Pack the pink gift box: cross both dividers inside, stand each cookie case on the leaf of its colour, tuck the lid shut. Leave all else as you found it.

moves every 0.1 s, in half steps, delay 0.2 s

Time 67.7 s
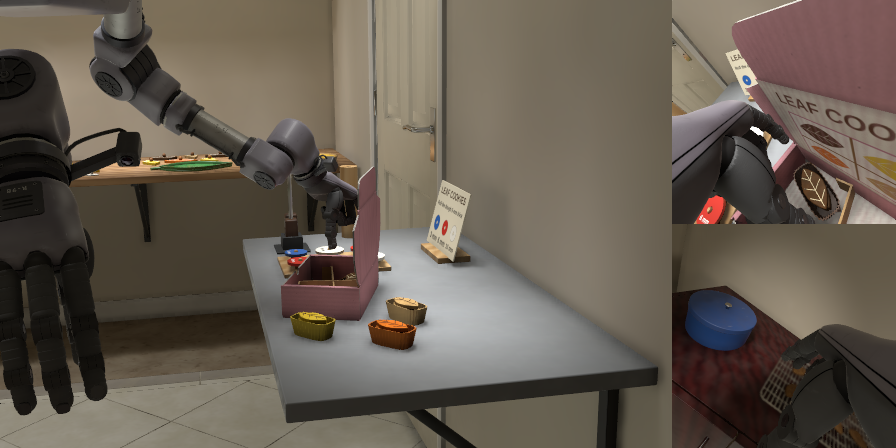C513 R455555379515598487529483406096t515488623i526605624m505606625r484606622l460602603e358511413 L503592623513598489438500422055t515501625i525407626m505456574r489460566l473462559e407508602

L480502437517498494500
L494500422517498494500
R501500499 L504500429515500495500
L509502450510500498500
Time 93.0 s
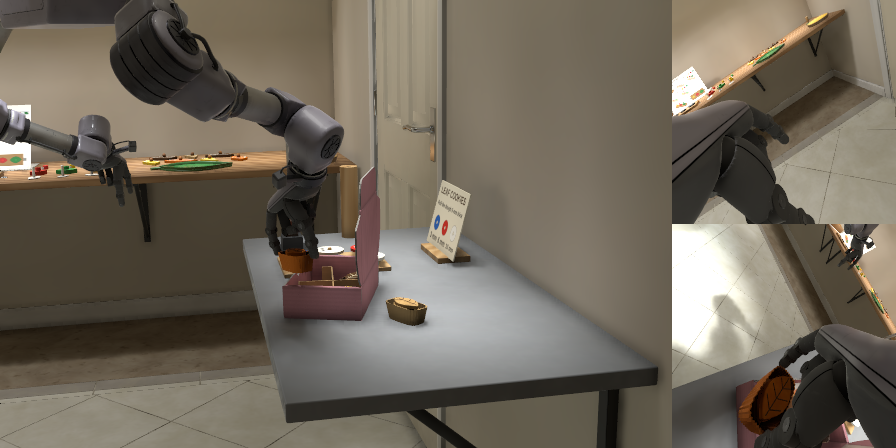C513 R480586591519598508441505580051t515502625i525593625m505543569r489541561l473538555e437513514 L358592757509598516512515402055t515501625i525406626m505456574r489460566l473462559e302521670

R535516619504540507500
R538522611502540504500
R532524583501532501500
R525522557500524500500
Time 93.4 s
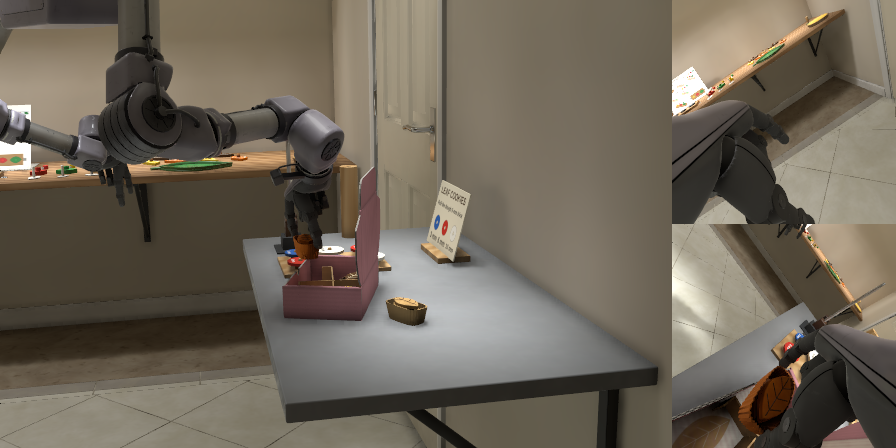C513 R486588615515598509466497594051t515502625i525593625m505543569r489541561l473538555e427533542 L358592757509598516512515402055t515501625i525406626m505456574r489460566l473462559e302521670

R513514527
R506506508
hold
hold
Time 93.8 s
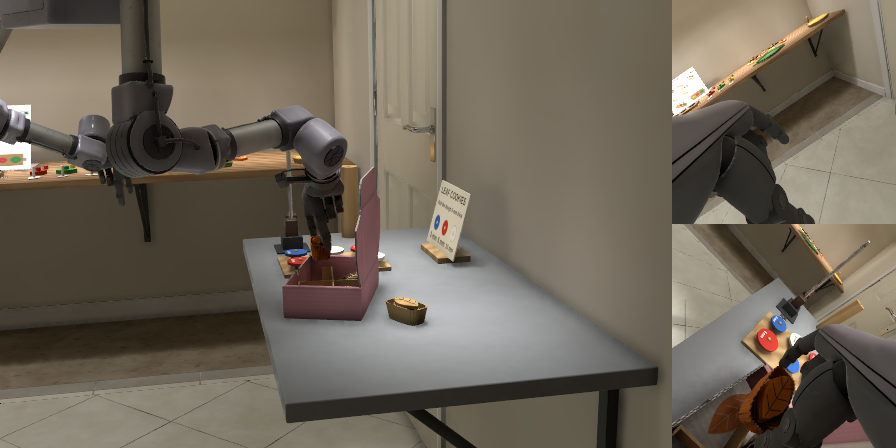C513 R490592626515599507479496598051t515502625i525593625m505543569r489541561l473538555e425537554 L358592757509598516512515402055t515501625i525406626m505456574r489460566l473462559e302521670

hold
hold
R497514494500506500500
R495530487500508500500
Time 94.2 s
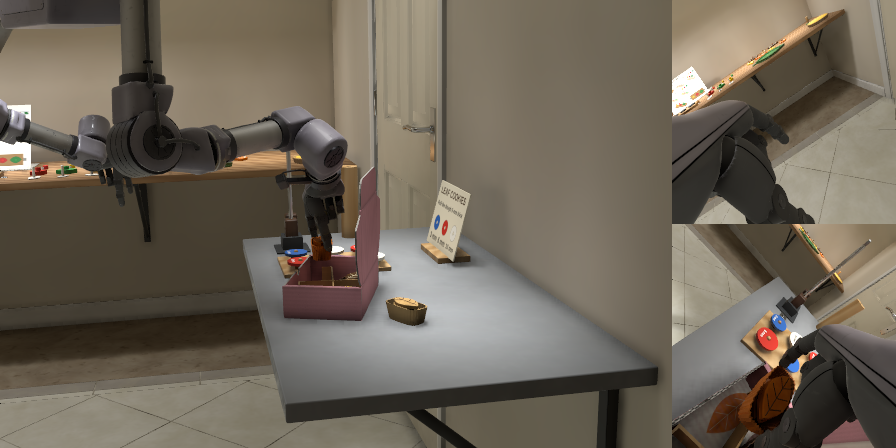C513 R490592626516599507479496598051t515502625i525593625m505543569r489541561l473538555e425537554 L358592757509598516512515402055t515501625i525406626m505456574r489460566l473462559e302521670

R494536489500506500500
R497532494
R500526500
R500522500
